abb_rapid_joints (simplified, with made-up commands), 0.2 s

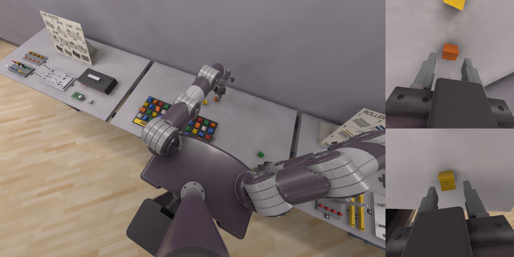R joints 40 56 25 126 -1 -28 -56, 219 -318 60, 1 0 -100, 30 -95 0, 48. L joints -6 100 -26 60 0 46 137, 600 133 61, 0 0 -100, 75 66 0, 48. Torso joints 887. Base. Camera -7 25 887, 32 17 -93, 47 -88 0
T_ROB_R: MoveAbsJ [39.6,55.8,25.0,126.4,-0.6,-27.7,-56.3], v10, fine, tool0;
T_ROB_R: g_MoveTo 48.5;
T_ROB_L: MoveAbsJ [-5.8,99.6,-26.2,59.9,0.3,46.3,136.8], v10, fine, tool0;
T_ROB_L: g_MoveTo 48.5;
Set_torso [886.9];
Set_base [0.0,0.0,0.0];

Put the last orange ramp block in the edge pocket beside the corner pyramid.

T_ROB_R: MoveAbsJ [39.5,55.8,25.0,126.4,-0.6,-27.6,-56.3], v10, fine, tool0;
T_ROB_L: MoveAbsJ [-5.7,101.6,-25.6,56.6,0.3,47.1,136.8], v80, fine, tool0;
Set_base [0.0,-0.1,0.0];
